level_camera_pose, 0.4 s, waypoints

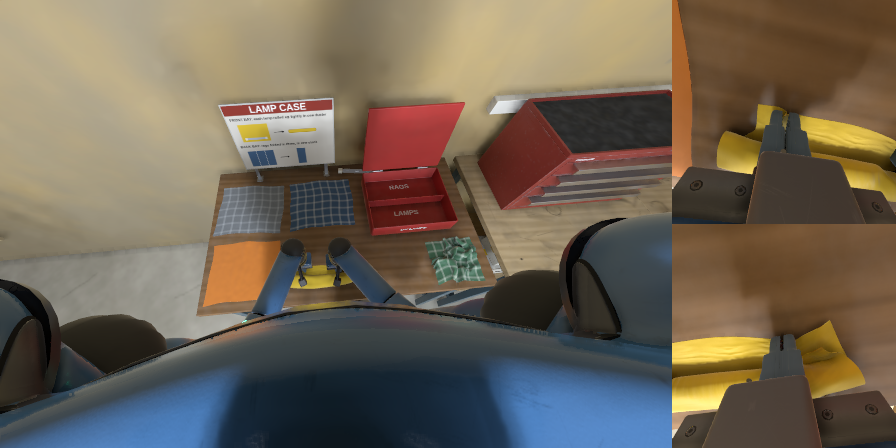R 10 906 259, -1 100 -1, 99 1 11, 2. L -138 907 258, 1 100 1, 100 -1 10, 6. Base. Head -6 63. Camera 920, 0 89 46, 100 0 0
R502727315499600499599501511002 L466727314501600501600499510006 B500500500 E500500

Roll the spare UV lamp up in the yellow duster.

R502727315500600499599500511002 L466727314500600500600500510001
